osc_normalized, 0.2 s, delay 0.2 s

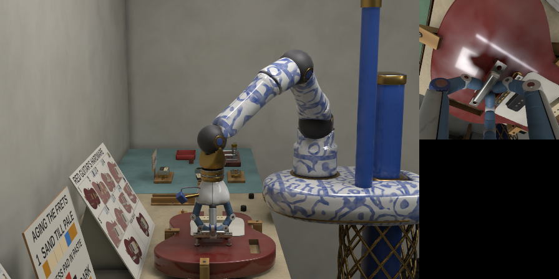R 390 420 75, 0 0 -100, 0 -100 0, 15, tips 0 -21 132, 10 8 131, -10 8 131. Base. Camera 387 1869 600, 1 -98 -19, -100 -1 -1

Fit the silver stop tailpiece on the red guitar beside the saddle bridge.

[-0.002, -0.006, -0.016, 0.000, 0.000, 0.000, 0.99, 0.000, 0.000, 0.000, 0.000, 0.000, 0.000, 0.000, 0.000, 0.000, 0.000, 0.000, 0.000]
